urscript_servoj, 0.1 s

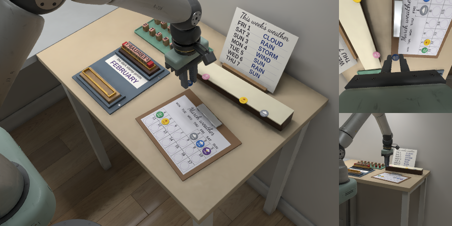R joints 18 39 15 96 -13 46 -85, 587 -63 847, 0 0 -100, -100 2 0, 21. Torso joints 470. Camera 152 -555 1548, 36 50 -79, 74 -67 -9
servoj([0.3070, 0.6863, 0.2653, 1.6731, -0.2321, 0.8114, -1.4881])
rq_move(206)
set_torso([0.470])

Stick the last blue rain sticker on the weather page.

servoj([0.3565, 0.6206, 0.2524, 1.8305, -0.2243, 0.7163, -1.4756])
rq_move(211)
